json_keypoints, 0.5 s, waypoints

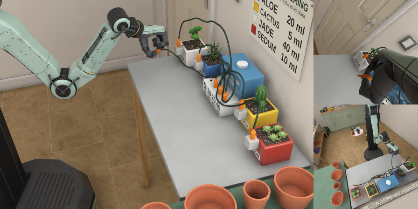R 641 192 119, 28 3 -96, 59 79 20, 2, tips 23 39 129, 25 67 130, 8 54 76, -13 52 67. Camera 792 -1160 907, -10 79 -61, 99 9 -5
{"arm": {"points": [607.1, 188.6, 234.4, 634.1, 183.4, 117.0, 647.2, 200.9, 121.4], "thumb": [22.5, 39.1, 128.8], "index": [24.7, 66.9, 130.0], "middle": [8.3, 54.0, 75.7], "ring": [-13.5, 51.8, 67.1]}}

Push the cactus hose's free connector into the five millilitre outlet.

{"arm": {"points": [654.2, 150.8, 221.8, 727.3, 126.5, 129.3, 735.8, 144.1, 133.6], "thumb": [25.7, 61.1, 116.8], "index": [29.3, 47.0, 117.2], "middle": [8.4, 54.4, 76.2], "ring": [-13.5, 51.8, 67.0]}}
